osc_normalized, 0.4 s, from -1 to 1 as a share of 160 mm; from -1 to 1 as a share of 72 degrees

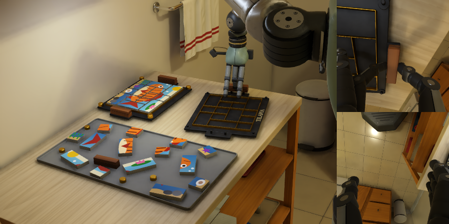R 405 72 1057, 0 0 -100, 0 100 0, 126, tips 0 -75 145, 23 74 147, 0 74 147, -23 74 147. L 594 420 897, 0 0 -100, 100 -6 0, 13, tips 0 16 144, 23 -87 141, 0 -15 146, -23 -87 141. Base. Camera -1057 202 1632, 86 25 -45, 25 -97 -6

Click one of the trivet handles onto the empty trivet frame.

[-0.002, 0.000, 0.001, 0.000, 0.000, 0.000, -1.00, 0.000, 0.000, 0.000, 0.000, 0.000, 0.000, 0.000, 0.000, 0.000, 0.000, 0.000, 0.000, 0.000, 0.000, -0.056, -0.006, -0.001, 0.001, 1.00, 0.000, 0.000, 0.000, 0.000, 0.000, 0.000, 0.000, 0.000, 0.000, 0.000, 0.000, 0.000, 0.000, 0.000, 0.000]
